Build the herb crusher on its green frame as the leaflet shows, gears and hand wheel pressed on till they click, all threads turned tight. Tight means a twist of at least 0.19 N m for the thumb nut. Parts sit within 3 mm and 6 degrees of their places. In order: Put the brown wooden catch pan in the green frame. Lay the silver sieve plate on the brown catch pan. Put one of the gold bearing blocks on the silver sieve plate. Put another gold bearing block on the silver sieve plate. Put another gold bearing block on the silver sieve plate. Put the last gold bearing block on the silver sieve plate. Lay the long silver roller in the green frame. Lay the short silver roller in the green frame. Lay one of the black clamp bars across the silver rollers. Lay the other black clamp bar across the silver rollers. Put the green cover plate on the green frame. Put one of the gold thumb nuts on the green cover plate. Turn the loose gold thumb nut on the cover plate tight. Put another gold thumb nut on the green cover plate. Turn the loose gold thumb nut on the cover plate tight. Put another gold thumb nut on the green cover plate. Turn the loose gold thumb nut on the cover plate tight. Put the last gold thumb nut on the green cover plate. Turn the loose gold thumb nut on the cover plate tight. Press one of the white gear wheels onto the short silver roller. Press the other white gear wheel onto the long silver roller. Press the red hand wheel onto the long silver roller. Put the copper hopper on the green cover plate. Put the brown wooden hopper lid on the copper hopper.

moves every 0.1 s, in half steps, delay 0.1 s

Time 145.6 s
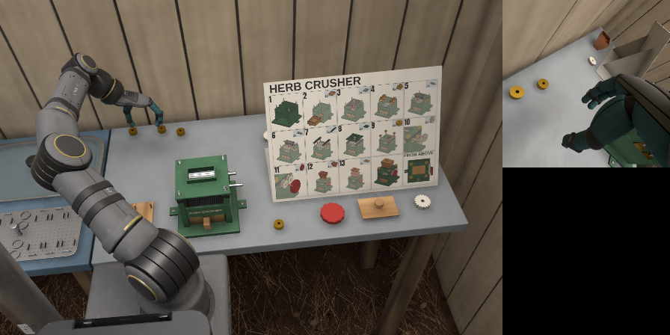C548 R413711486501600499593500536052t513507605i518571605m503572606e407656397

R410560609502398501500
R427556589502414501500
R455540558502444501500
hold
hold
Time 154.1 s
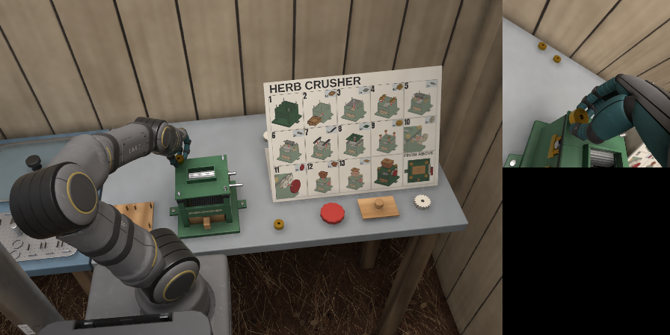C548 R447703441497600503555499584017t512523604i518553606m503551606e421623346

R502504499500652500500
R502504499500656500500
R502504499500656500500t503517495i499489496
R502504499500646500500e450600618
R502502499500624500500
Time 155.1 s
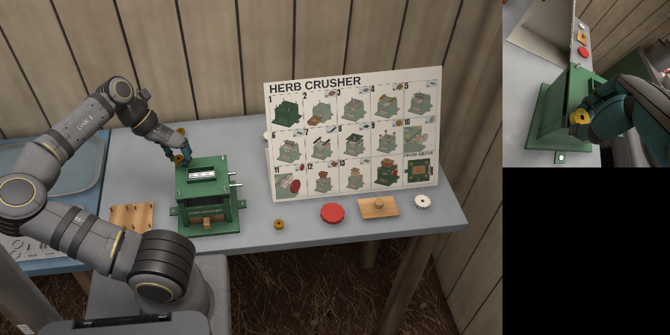C548 R447703440504600504592498461017t512522604i517552605m503550605e394655373

hold
Rt503514496i500492497m500498499
R501500502499494502500t501505499i500497499m500499500
R501498502499472502500t500499500i500501500m500501500
R501498502499442502500t500499500
R501498502499404502500t500499500i500502500m500502500
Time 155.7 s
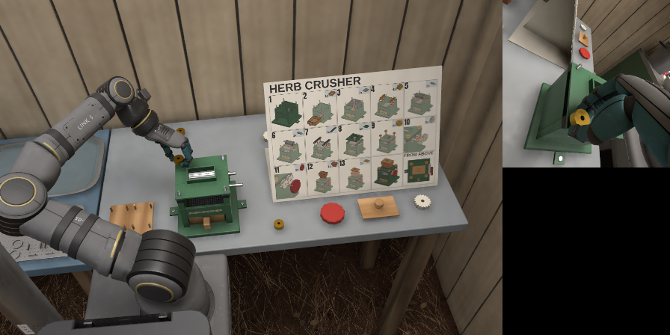C548 R447703441502600503596499472020t512519605i517553605m503551605e394653370

R499496502498374501500t500498500i500503500m500503500
R499496502498356501500t500496500i500506500m500507500
R499496502498348499500t500496500i500507500m500510500
R500498500498346499500t501498500m500507500
R500498500498348499500t501501500
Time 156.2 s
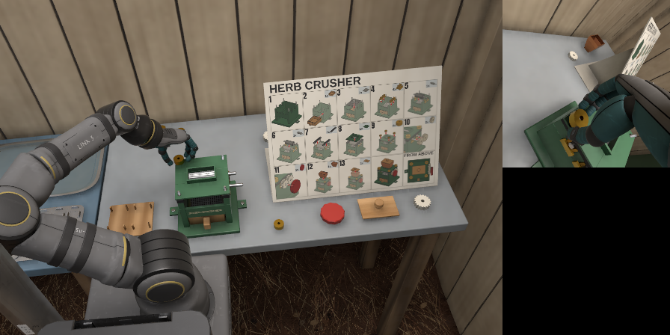C548 R447702441499600502578499563032t512516605i517560605m503560605e406634350

R500502500499362498500
R502506499499380496500e681416498
R502510499499392496500e652448511
R502508499499396496500e623468521
R502506499499396496500
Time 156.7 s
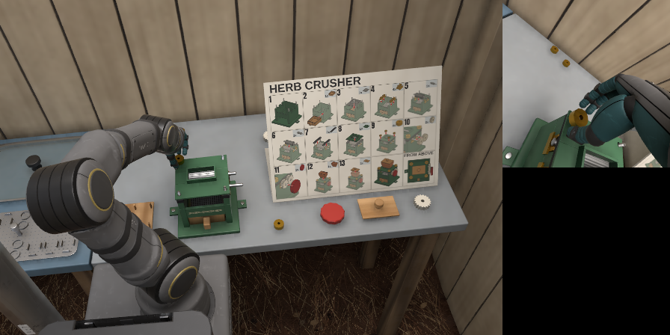C548 R446703440500600500494500600031t513517605i517561605m503561605e441616347

R504502501499392498500
R503500503499378498500
R503498503500362500500
R503498503502352501500
R505498503501346502500
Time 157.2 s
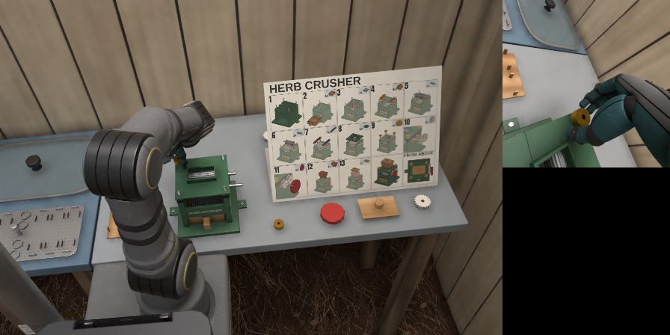C548 R446703440501600499424501565031t513517605i517561605m503561605e453615361

R504500501501346502500
R504500501498346501500
R504500501498346501500
R502500501498352501500
R502500501498370501500
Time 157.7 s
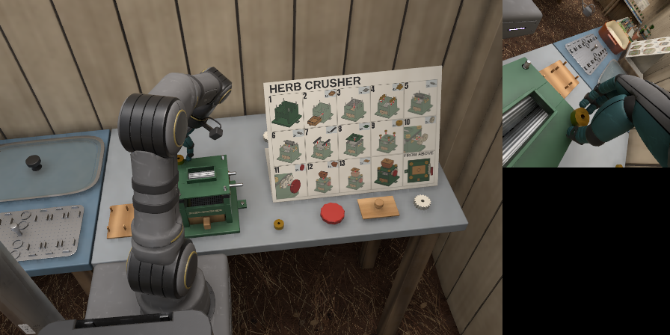C548 R447703441500600500407500463031t513517605i517561605m503561605e458621384

R502500501500396500500
R502498501500436500500
hold
R502498499499490498500
hold
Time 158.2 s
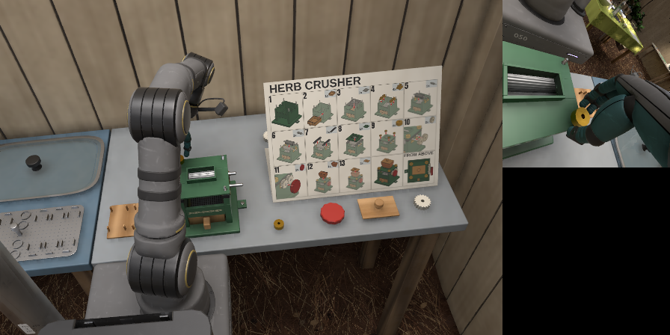C548 R447703441500600500434500425031t513517605i517561605m503561605e457625391

hold
Rt500501500m501499500
R501500502500504500500t500506500i500496500m501495500
R501502502500506500500
R500502500500508500500t500505500i501496500m500495500
R502502499500510500500t500505500i501496500m500495500
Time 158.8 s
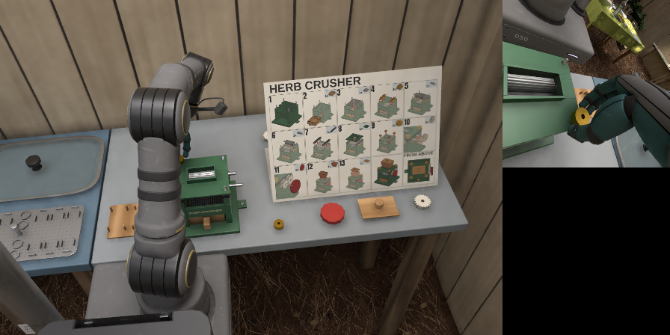C548 R447703441501600500433501426023t513522605i517558605m504557605e457624391

R502500499500512500500t500504500i500496500m500495500
R502500499500518500500t500499500i500495500m500501500
R502500501500538500500t500503499i500499500m500498499
R502500501500562500500t501510497i500496498m500496498
R501500502501596502500t502515496i499493498m500494498
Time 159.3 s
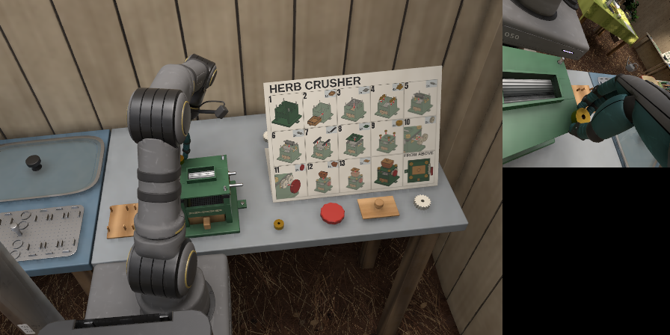C548 R447703440501600500423501436020t512523605i518556606m504556606e458623389

R498500501501622502500t502515495i499491497m500493497
R500498500502640501500
R499498502500646500500t501513496
R501498502500650500500
R501498502500650500500
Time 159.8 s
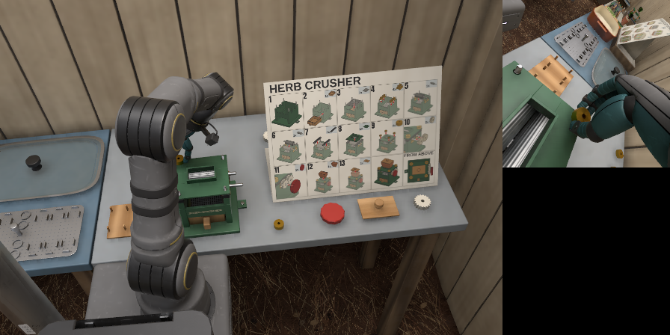C548 R447703440501600500402501519017t514525604i518555605m503555605e456616371

R501498502502650499500
R501498502502646499500
R503498503502634501500
R503498503502620501500
R503496503504608501500e420512455
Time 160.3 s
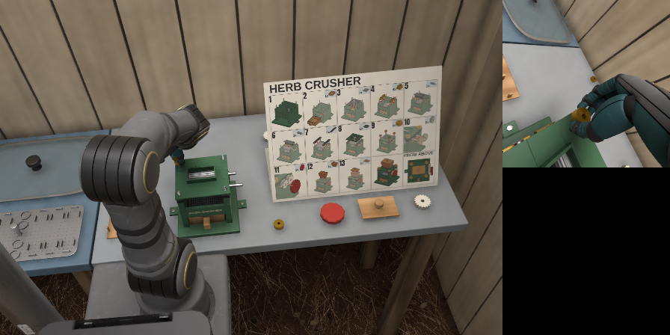C548 R446703440501600499465501594017t514525604i518555605m503555605e449615351

R501494504504604501500
R502496506502604499500t499513496m501495499
R502496506500608500500
R503498503500622500500
R505500503500636500500e307632531
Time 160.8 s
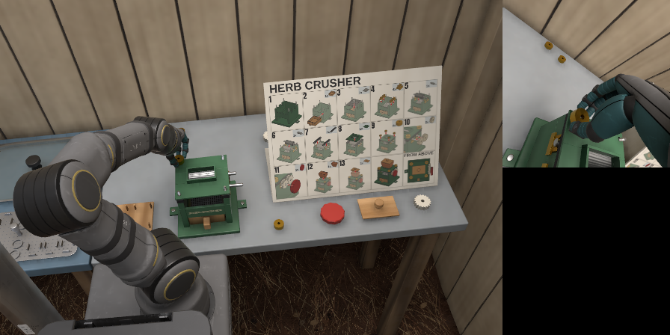C548 R446703441500600500538500592018t512524605i518554605m504554605e420624347

R505502503500646500500t501516495i499493498
R503502503500650500500
R502502501500650500500
R502502501500644500500t504516495m500498499
R502502501501628502500
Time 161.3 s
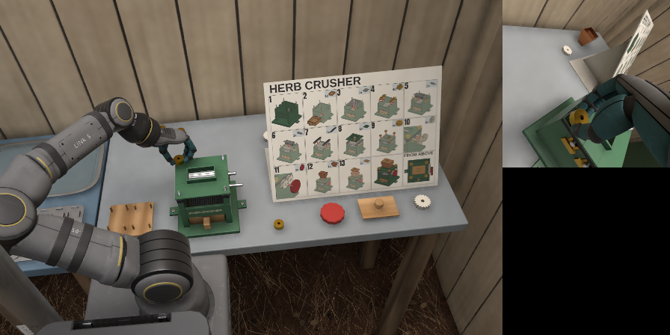C548 R447703441501600501599499516017t510523604i518553604m504552605e395649363

R502500501499600502500
R502500501499562502500
hold
Rt506517495i500495499
R500500500501502502500
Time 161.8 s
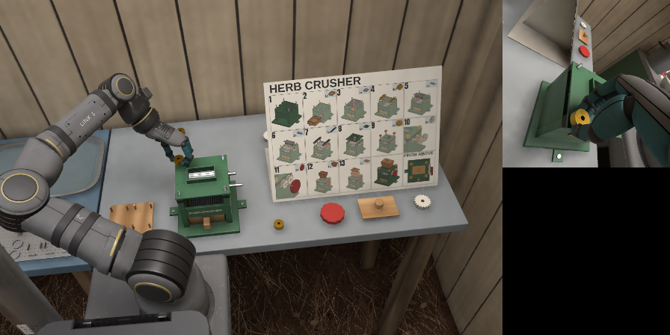C548 R447703441501600500592499461017t509523604i517553604m504552604e395654375

hold
hold
R501498502t506515496i500496499
R501496502501494502500t503507499i500498500m500499500
R501496502501472502500t499500500i500501500m500501500
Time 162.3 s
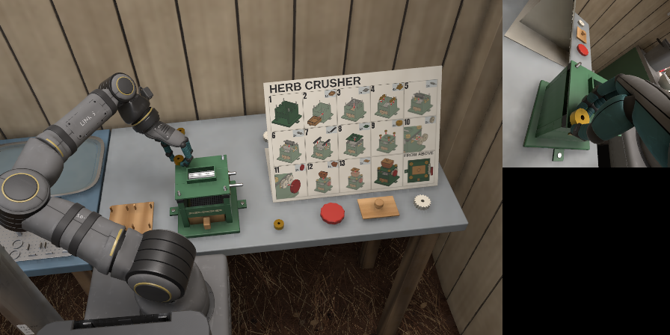C548 R447703441501600500592499461017t511523604i518553605m504552604e395654375

R501498502501442502500t500499500
R499498502499402502500t500499500i500502500m500502500
R498498501499372502500t500499500i500503500m500503500e516440387
R498496499498352501500t500497499i500504500m500504500
R499498498500346500500t501497499i500505500m500506500
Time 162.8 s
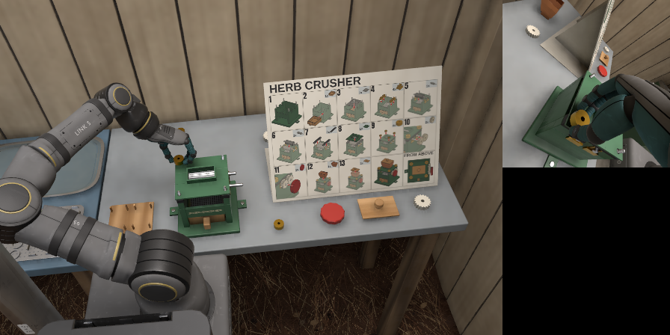C548 R447703441500600500599500515024t510519605i518555605m504555605e397646359

R499496498500342500500
R500498500502346499500t502499500i500503500
R500502500502360499500
R500508500500378500500m500501501e689408495
R502510499499392498500t501501500e658444513
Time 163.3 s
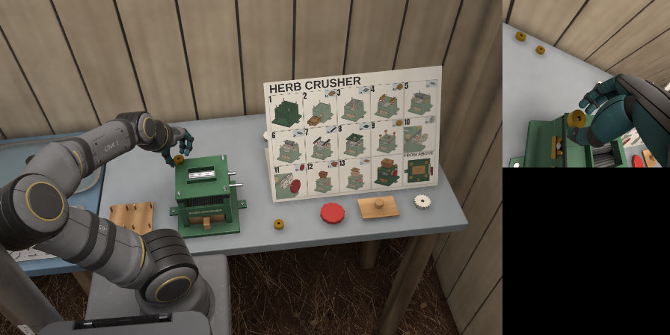C548 R446701441500600501535499594031t512517604i518560605m504560605e430619346

R504508499499396498500e626466524
R504506499499394498500
R504504501499386498500
R503502503500372500500
R504500505502358499500
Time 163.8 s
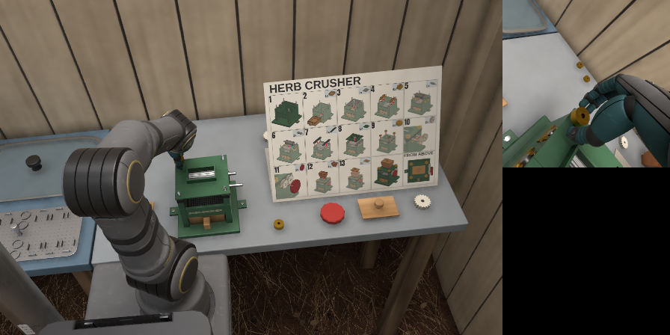C548 R447703440501600499460501592031t513518604i518560605m504561606e450614354

R503498503501348502500
R505498503501344502500
R504498501500342500500
R504500501500342500500
R504500499498342501500
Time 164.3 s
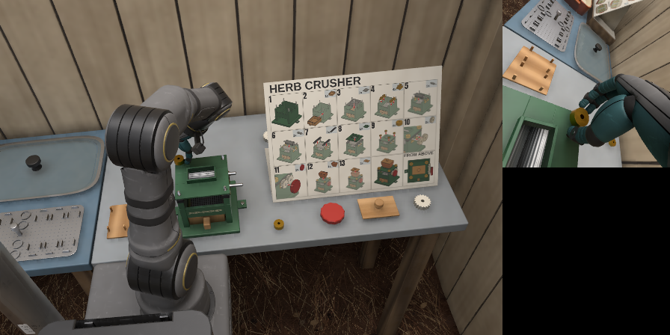C548 R447703441501600501400501509031t513518604i518560605m504561606e458618377

R504500501498348501500
R504498501498368499500
R502498501498396499500
R501498502499436498500
R501500502500468500500
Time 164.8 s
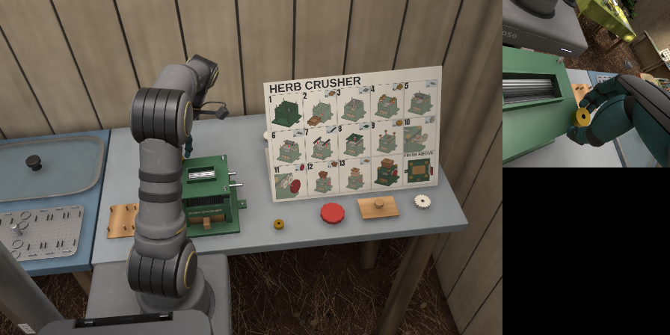C548 R447703441500600500435500424031t513518604i518561605m504561606e458625392

hold
hold
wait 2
Ri500501500m500499499
R502500499500504500500t500504500i500496500m500494499
R502500499500506500500m500495500
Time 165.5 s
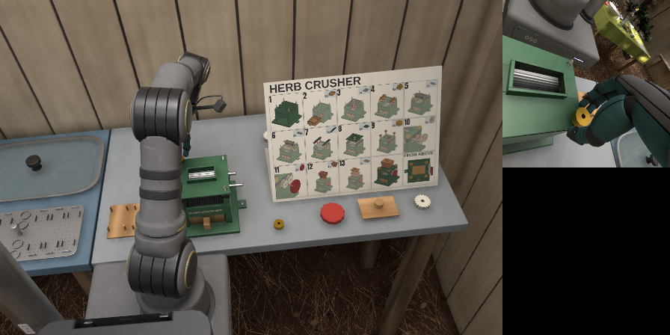C548 R447703441500600500441500419029t513518604i518560605m504560605e458625392

R502500499500508500500m500496500
R500500500500510500500t500503500i500496500m500496500
R501500502500512500500t500503500m500495500
R501500502500518500500t500503500i500496500m499500500
R502498501500536500500t500504500i500501500
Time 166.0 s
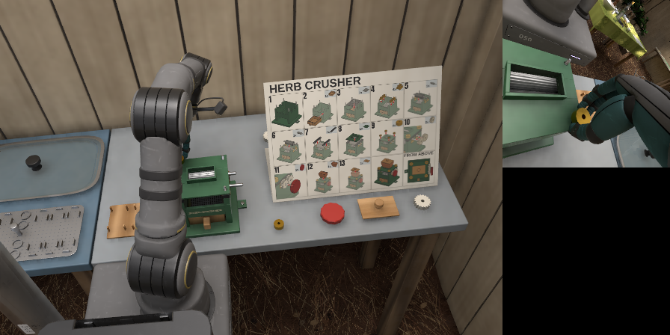C548 R447703441500600500435500424020t513523604i518555605m504555606e458625391

R501500502500562500500t500502500i500499500m500498499
R500500500500596500500t500506498i499495498m500494498
R500500500500624500500t501508498i499493498m501493498
R501498502502644499500
R501498502502652501500t501510497i500492498m500494498
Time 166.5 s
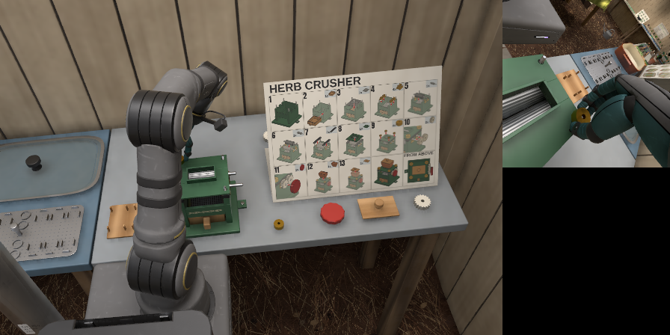C548 R447703440501600500400501490018t513524604i518555605m504555605e459619381

R501498502502654501500t500511497i500491498
R502498501501654502500t500513496m500494498
R502498501501652502500
R502498501500650500500
R502498501502638499500i498491497
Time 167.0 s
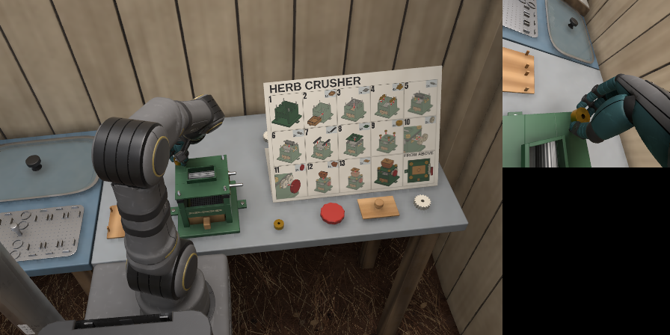C548 R447703440501600499436501577017t513525604i519554605m503554605e452614358

R503498503502624499500
R503496503502612501500e427512451
R503494503504606501500
R503496503502604499500
R503496503502610499500e320566492
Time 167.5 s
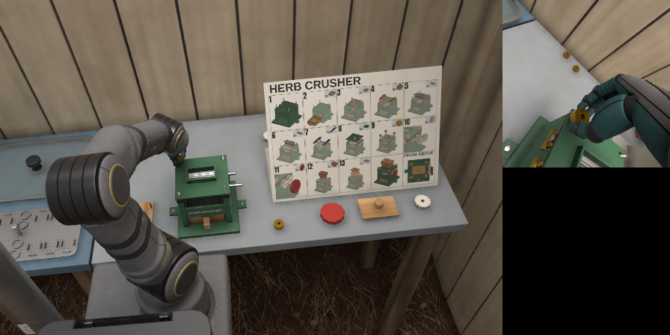C548 R446703441500600500513500599017t513524604i518555605m503554605e436617347

R503496503500624500500
R505500503500638500500
R505504503498648501500
R504504501500654500500
R504502501500654500500
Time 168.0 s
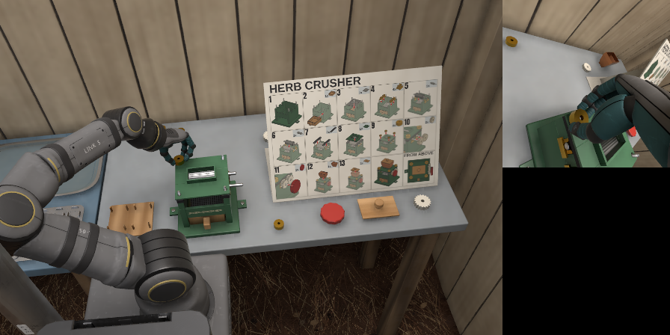C548 R447703441500600500593500537017t513523604i518553605m503553605e399641354

R504502501500648500500e453600621
R504502501500628500500
R502502499500600500500e502536591
R502500499500562500500t501515496i500494498m501497499
hold
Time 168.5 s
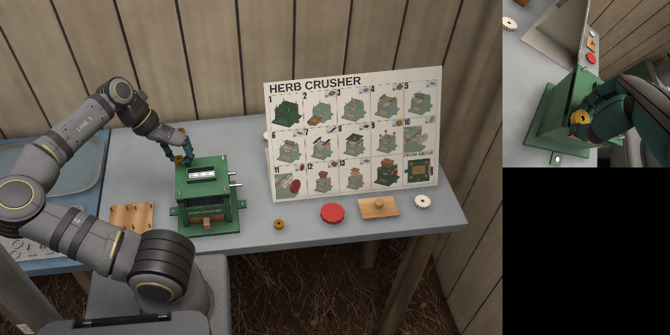C548 R447703441501600500593499463017t511523604i518552604m503553605e394655374

hold
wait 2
Rt502510498i499496499m500498500
R501498502499494502500t500502500i500499500m500499500
R501498502499472502500t500499500i500501500m500501500
R500498500499442502500t500499500i500502500m500501500
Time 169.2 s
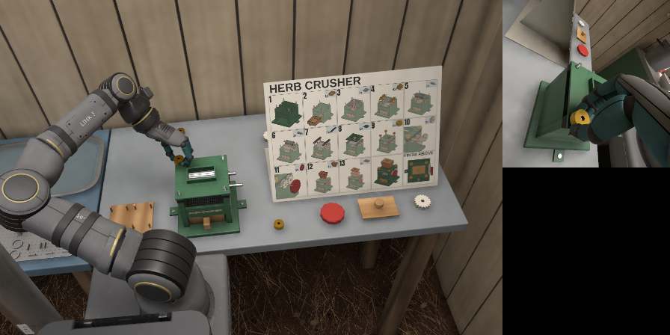C548 R447703441501600500592499462019t511522605i518553605m504553605e394655375

R500498500501406502500t500499500i500503500m500502500
R499496498501380502500t500498500i500503500m500503500
R500496500501364502500t500496500i500503500m500504500
R500498500500356500500t500496499
R500498500500354500500t500498500i500503501m500503500
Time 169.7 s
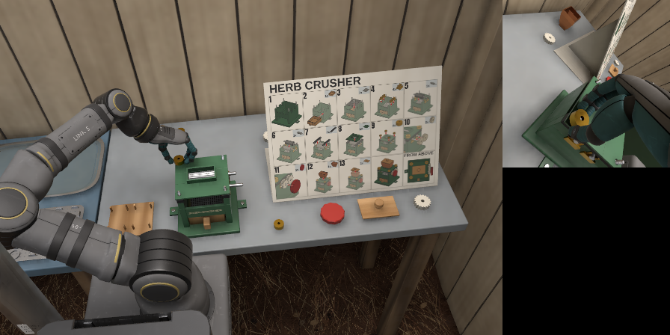C548 R447703441500600500591500541028t511517604i518557605m504558605e399641355

R500498500502356499500t501500500m500503500
R499500498502364499500i500503500
R501506498500374500500i500502500e690400486
R502508499499384498500t501501500e673432506
R504510501499392498500e648458520
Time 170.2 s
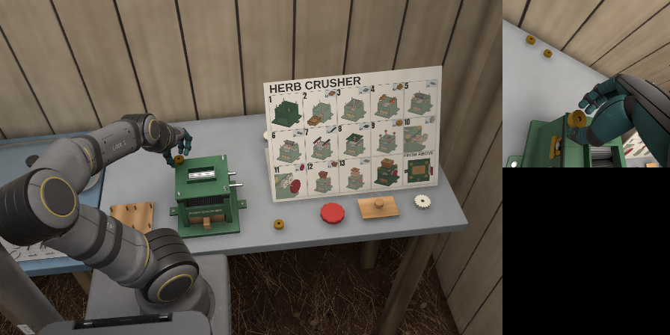C548 R446702441499600500527500596031t512517604i518560605m504561605e433618347

R504508501499394498500e618474531
R506506498499386498500e587486547
R504502501499374498500
R503498503502362499500
R503498503502356501500
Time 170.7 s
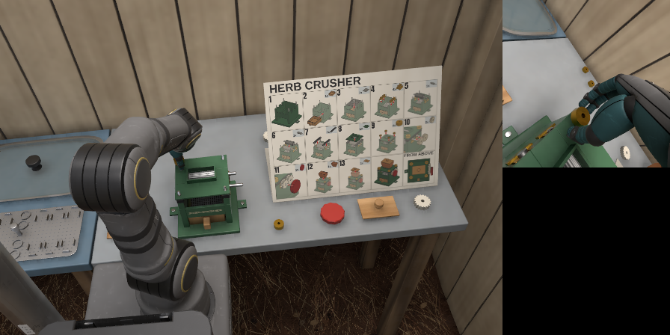C548 R447703440501600499449501586030t513518604i518560605m504561605e452614357

R505498503501354502500
R504500501501354502500
R504500501498356501500
R504500501498356501500
R504500501498356499500
